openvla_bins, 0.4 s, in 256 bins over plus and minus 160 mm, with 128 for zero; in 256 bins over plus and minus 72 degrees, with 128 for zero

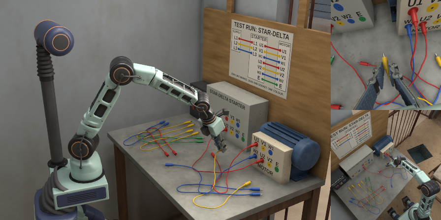R 251 167 1795, 37 71 60, 61 31 -73, 12. Base. Camera 949, -1 -92 -38

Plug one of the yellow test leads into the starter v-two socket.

127 107 195 129 133 129 0 128 128 128
